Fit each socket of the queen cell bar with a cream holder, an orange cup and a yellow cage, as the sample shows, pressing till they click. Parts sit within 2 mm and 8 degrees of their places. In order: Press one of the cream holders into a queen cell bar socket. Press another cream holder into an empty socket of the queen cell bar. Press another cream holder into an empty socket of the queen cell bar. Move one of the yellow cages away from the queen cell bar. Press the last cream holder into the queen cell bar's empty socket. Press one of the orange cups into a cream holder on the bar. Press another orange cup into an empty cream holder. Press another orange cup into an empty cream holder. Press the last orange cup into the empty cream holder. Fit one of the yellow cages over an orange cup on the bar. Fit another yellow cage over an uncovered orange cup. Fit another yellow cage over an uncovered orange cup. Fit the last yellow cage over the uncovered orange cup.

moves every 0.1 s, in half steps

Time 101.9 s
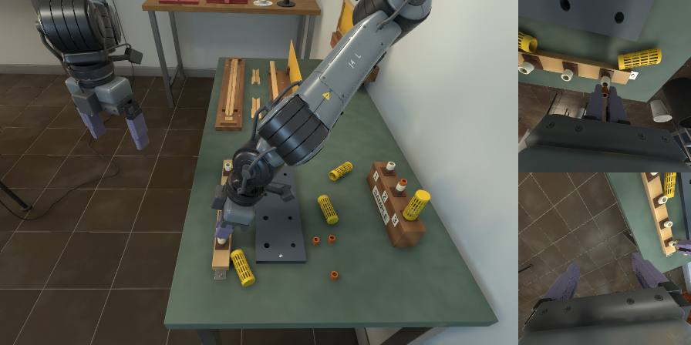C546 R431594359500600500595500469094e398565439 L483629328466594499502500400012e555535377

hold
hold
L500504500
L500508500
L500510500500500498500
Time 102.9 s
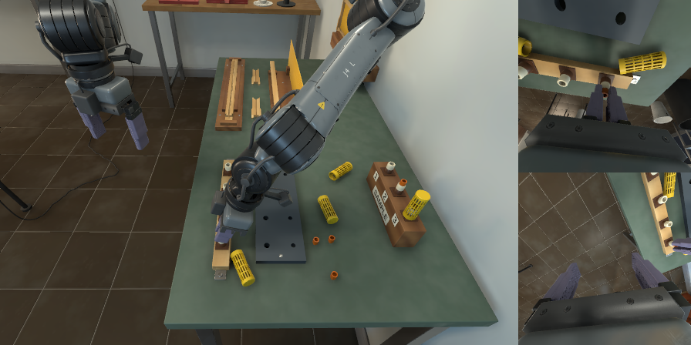C546 R431594359500600500595500469094e398565439 L482633328466594499502500400012e553537377

hold
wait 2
L502504502
L502502500500500500514
hold
hold
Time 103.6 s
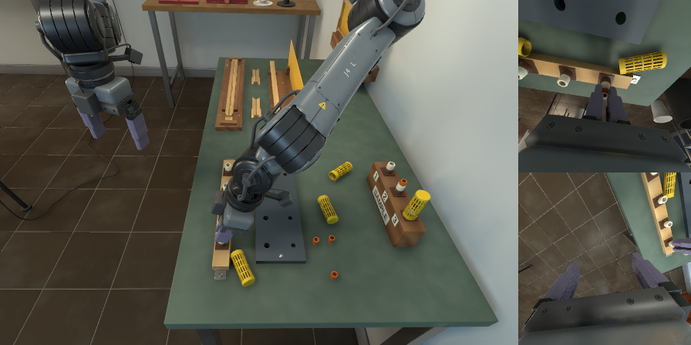C546 R431594359500600500595500469094e398565439 L482633328466594499502500400012e553537377

hold
L500500500
hold
L500496500
L506484499500500498500
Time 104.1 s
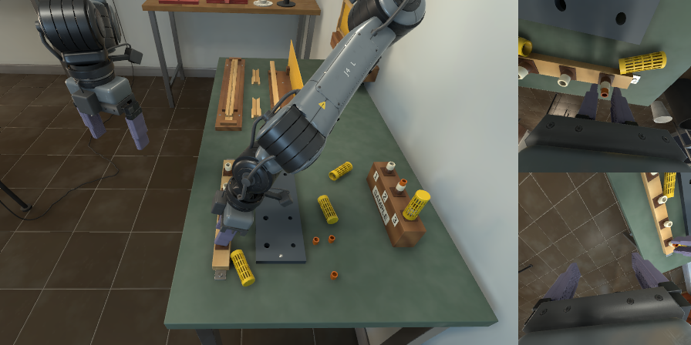C546 R431594359500600500595500469094e398565439 L483632328466594499502500400026e553537377

L517470495501500496503
L543470487499502492500
L570480480500500488500
L594492473501500484500
L607504470501500482500
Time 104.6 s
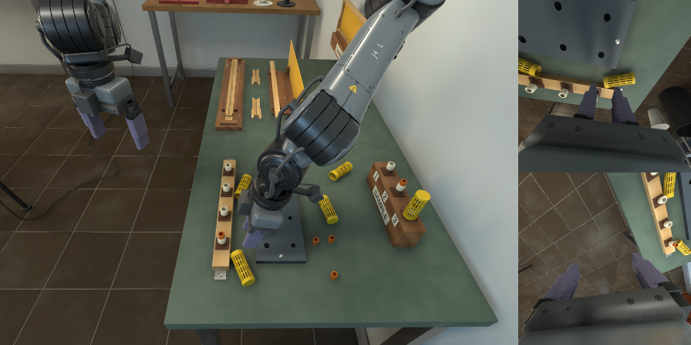C546 R431594359500600500595500469094e398565439 L501627323477597499502500400029e558531376

L613512469499500480500
L615512469499500480500
L613512469501500480500
L611514468501500482500
L598522472499502484500
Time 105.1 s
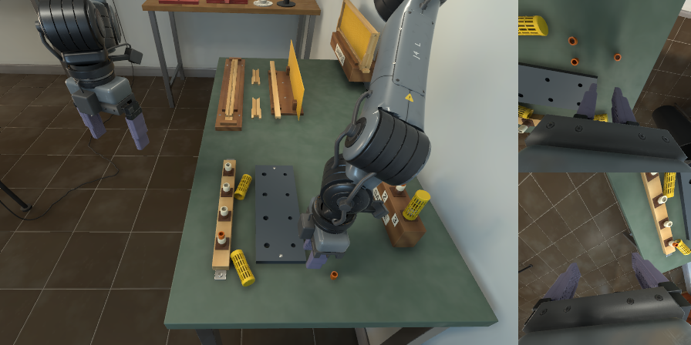C546 R431594359500600500595500469094e398565439 L532631314495600500501500400029e560526374

L583530478500502486500
L553528485499500492500
L528522491
L513512496
L504504499
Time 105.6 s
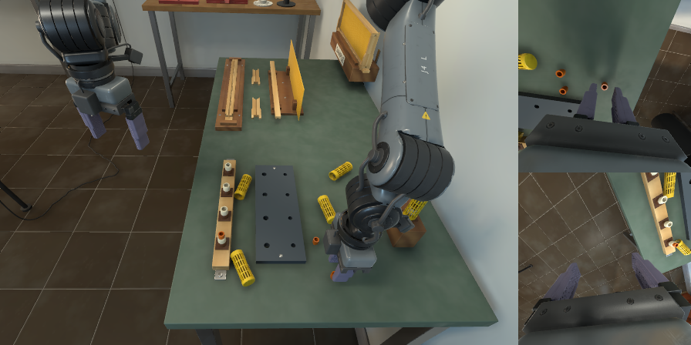C546 R431594359500600500595500469094e398565439 L543636311500600500501500400029e557528372

hold
hold
L498508500500500498500
L496518499
L494528499
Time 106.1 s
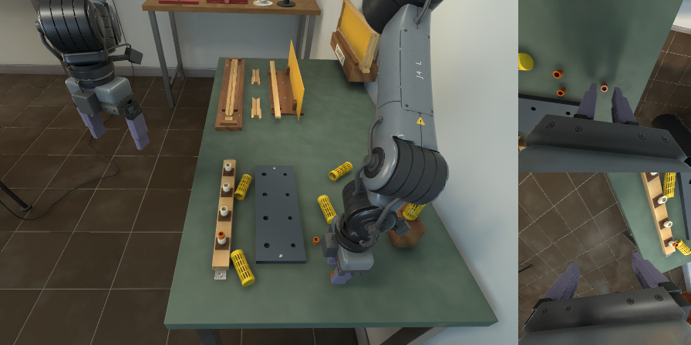C546 R431594359500600500595500469094e398565439 L542639311500600500501500400029e556529371

L500532500500498500471
L500524500
L500514500
L500506500
hold
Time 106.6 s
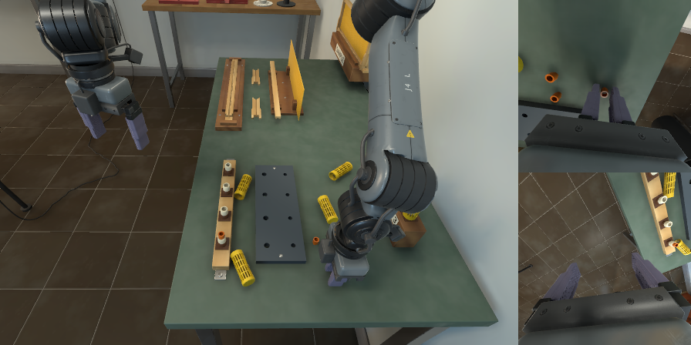C546 R431594359500600500595500469094e398565439 L542644311500600500502500400021e552531370

hold
hold
hold
hold
L500482500
L495462503500502500500
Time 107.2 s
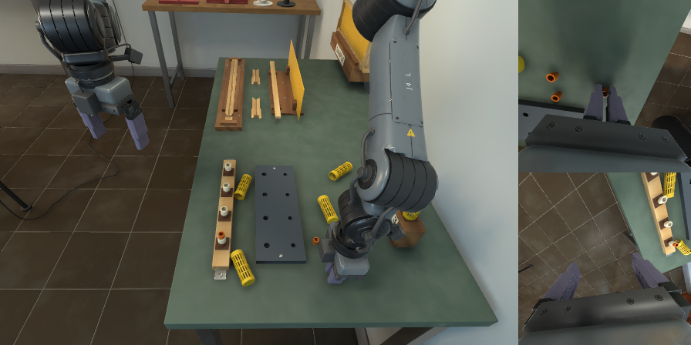C546 R431594359500600500595500469094e398565439 L542642311500600500502500400012e553531371

L484450511500510500500
L466446521500516500500
L446456531500524500500
L430472543500534500500
L412484552502542500500
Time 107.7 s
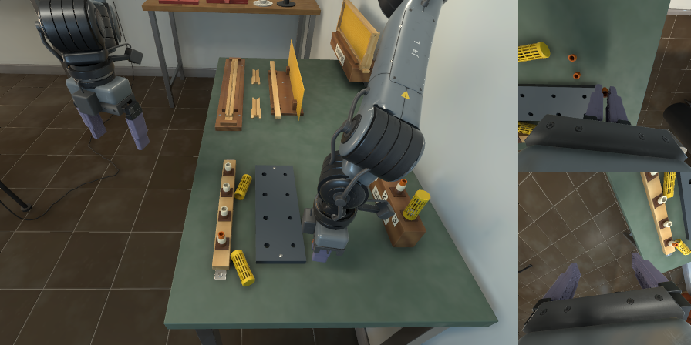C546 R431594359500600500595500469094e398565439 L533631316501600499486499401012e562525375

L401490558502546500500e495502495
L396492561500546500500
L396492561500546500500
L396494561502548500500
L396494559502546500500
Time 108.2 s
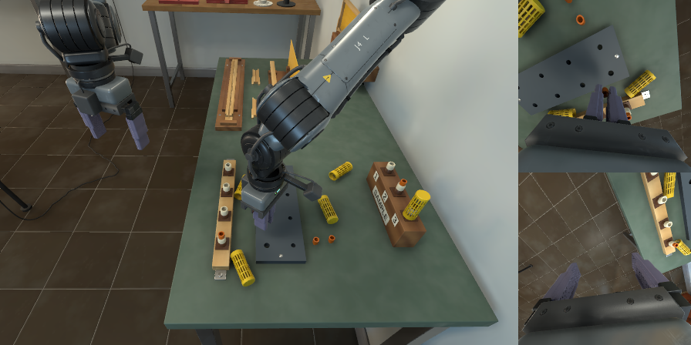C546 R431594359500600500595500469094e398565439 L505628333501600499445499417012e558528373

L407498555500540500500
L419504547500532500500
L441508535500520500500
L462510522500510500500
L484506511
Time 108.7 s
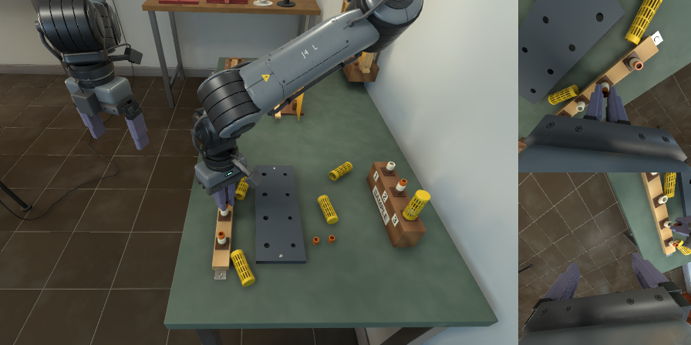C546 R431594359500600500595500469094e398565439 L483629346500600499422500437012e548535371

L495502503
hold
hold
L500504500502500500500
L502508498
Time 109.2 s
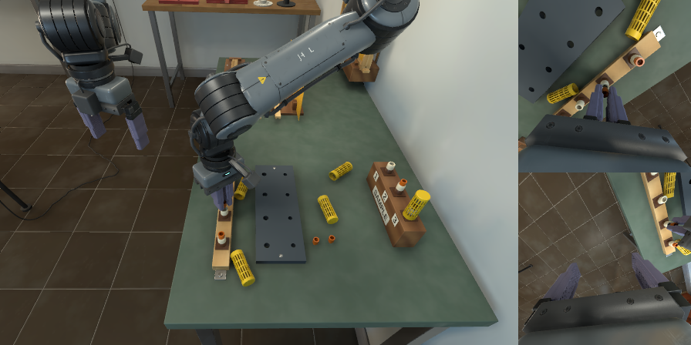C546 R431594359500600500595500469094e398565439 L482630346500600500422500437012e547535370

L500510498
L500512500
L500514500
L500512500
L502512502
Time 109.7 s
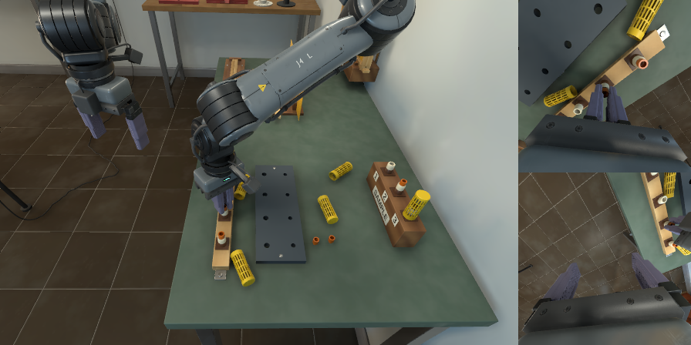C546 R431594359500600500595500469094e398565439 L482633346500600500422500437012e546536371

L502510502
L502506502
hold
hold
L502504500
L500502500500500500514
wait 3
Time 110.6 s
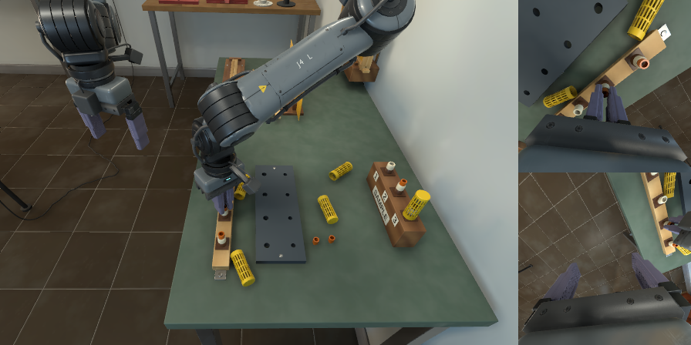C546 R431594359500600500595500469094e398565439 L482633347500600500422500438012e546537371

hold
L500502500
L502496498
L509480497500498500500
L519466493500494500503
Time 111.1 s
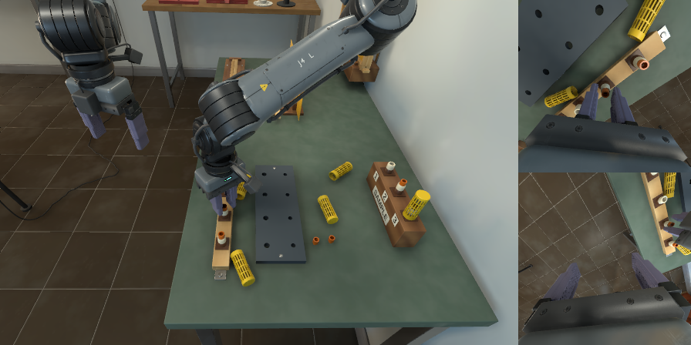C546 R431594359500600500595500469094e398565439 L483632346500600500422500437026e547536371

L549470486500486500500
L577484477500478500500
L604498471502470500500
L615508467502466500500
L621512466500466500500
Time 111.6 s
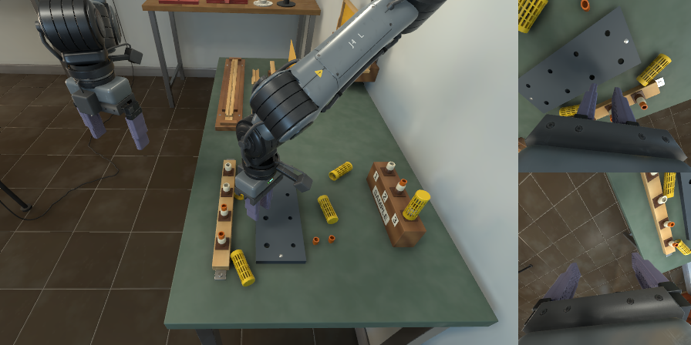C546 R431594359500600500595500469094e398565439 L502628341500600501436500423029e561527376

L621514466500466500500
L611520468500470500500
L596526472498474500500
L568530481498482500500
L542526489500492500500
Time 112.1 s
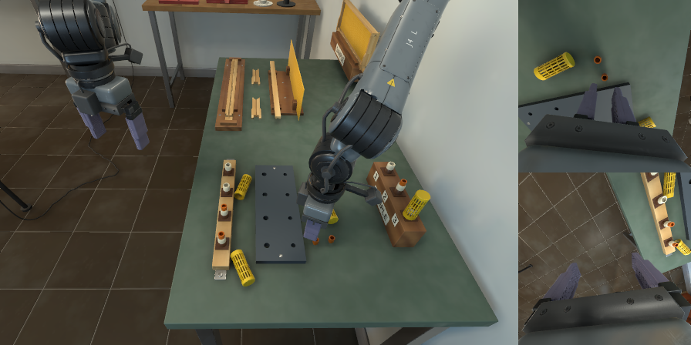C546 R431594359500600500595500469094e398565439 L534634332500600500462500408029e569522381

L517516495
hold
L500500500
hold
L500502500
L500510500498498500500
L498518502
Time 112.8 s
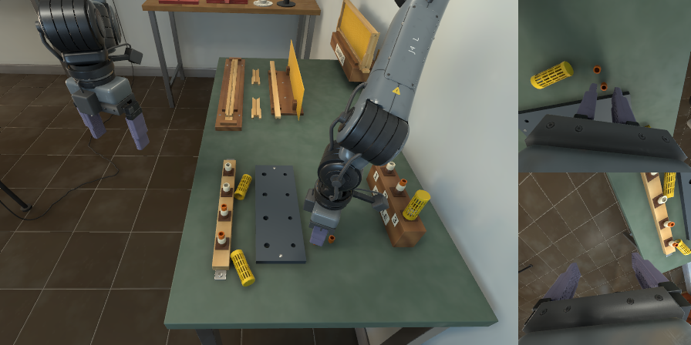C546 R431594359500600500595500469094e398565439 L536637331500600500463500407029e569523381

L498528502
L500532500500500500471
L500524500
L500514500
hold
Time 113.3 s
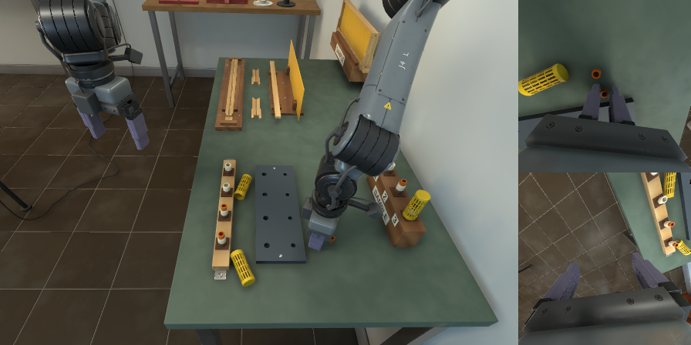C546 R431594359500600500595500469094e398565439 L536644331500600500463500407013e566527381

L500502502
hold
hold
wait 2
L498478502
L491452507500502500500
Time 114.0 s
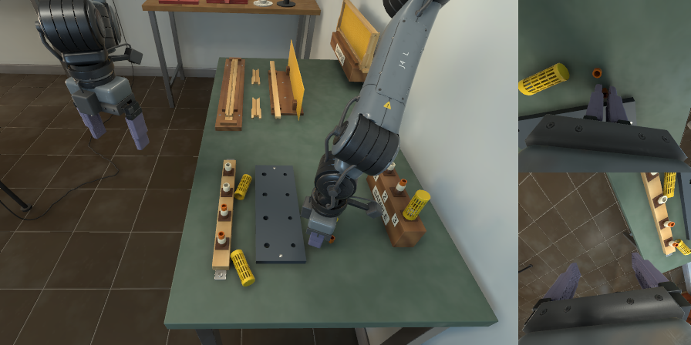C546 R431594359500600500595500469094e398565439 L536642332500600500463500407012e567526381

L473440516498508500500
L450444530500516500500
L427462544502522500500e503488494
L414480552500526500500
L402488560500528500500
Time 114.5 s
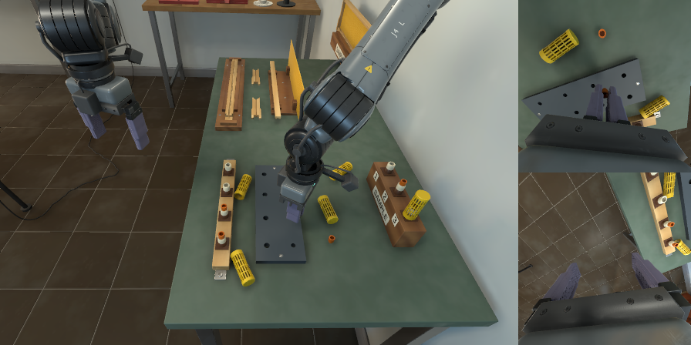C546 R431594359500600500595500469094e398565439 L520630341500600499448499415012e570521381

L395492565502530500500
L393492567502530500500
L396492563500530500500
L405496559500526500500
L416502553500522500500
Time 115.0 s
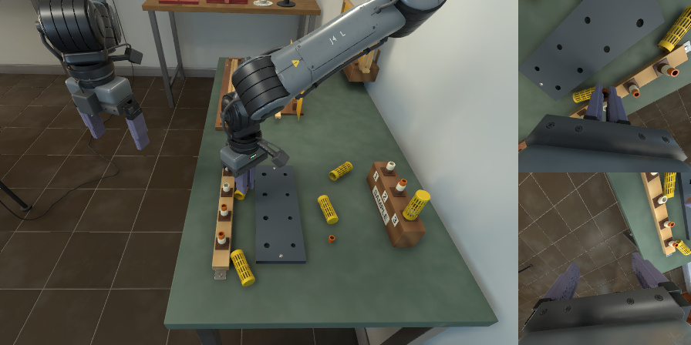C546 R431594359500600500595500469094e398565439 L492628359500600499427499432012e559532378

L439508538500514498500
L461510526502508500500
L482506511
L497502504500500500500
hold
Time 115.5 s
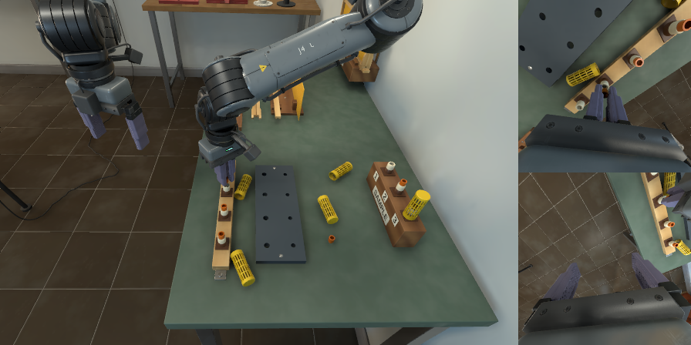C546 R431594359500600500595500469094e398565439 L482629365500600500422500438012e552538377

hold
L500504500
L498508498
L498510500
L500512500
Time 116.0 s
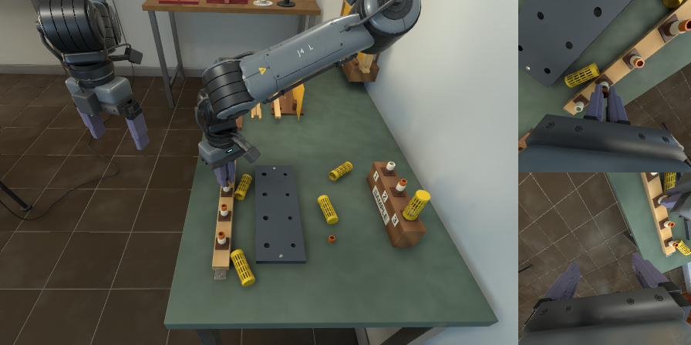C546 R431594359500600500595500469094e398565439 L482631365500600500422500438012e552538377

L500512500
L500512500
L500512502
L502510502
hold
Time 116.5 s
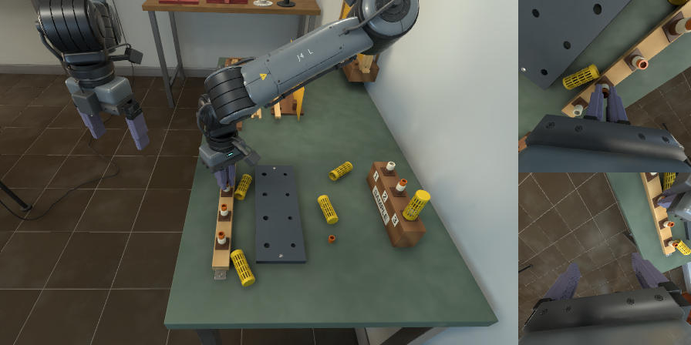C546 R431594359500600500595500469094e398565439 L482633365500600500422500438012e551539377

hold
hold
L500504502
L500502500500500500514
hold
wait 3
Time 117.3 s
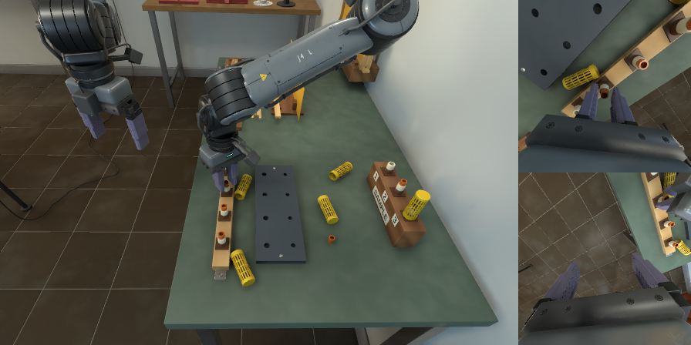C546 R431594359500600500595500469094e398565439 L482633365500600500422500438026e551539377

hold
L500496498
L507482495500498500500
L518468491500492500503
L549470476500478500500
L580480461500464498500
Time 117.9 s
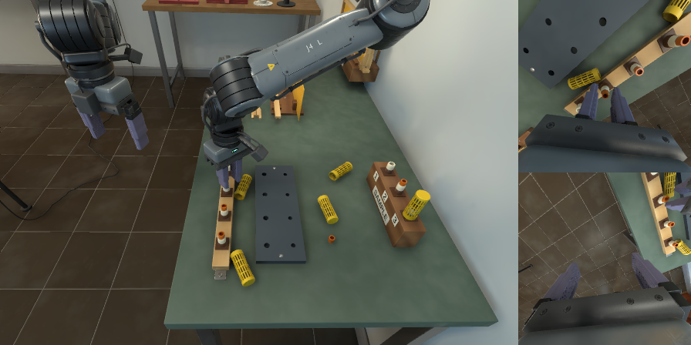C546 R431594359500600500595500469094e398565439 L487628362500600499427499431026e556535378

L600494448502456500500
L609504444502452500500
L615508443500450500500
L613508442500450500500
L613510442500452500500
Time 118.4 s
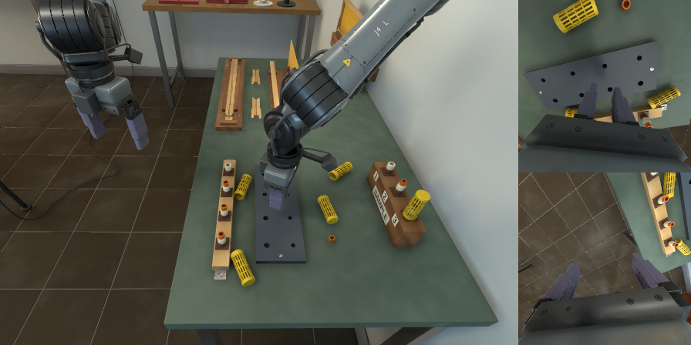C546 R431594359500600500595500469094e398565439 L517629347500600501466501406029e571523383

L609512442498454500500
L602520449498460500500e512482502
L589528456500468500500
L563528466500478500500
L536526480500488500500
